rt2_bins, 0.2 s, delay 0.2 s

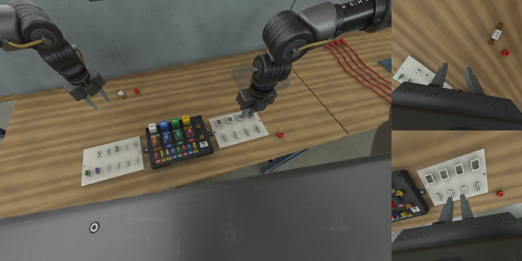R 410 -254 121, 1 -1 -100, 7 -100 1, 18. L 557 300 120, 1 -1 -100, 63 -77 1, 42. Base. Camera 107 -6 603, 48 -8 -87, -16 -99 0

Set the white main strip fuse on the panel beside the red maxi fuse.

0 130 128 127 128 129 128 214 130 128 127 128 129 128 157 139 128 122
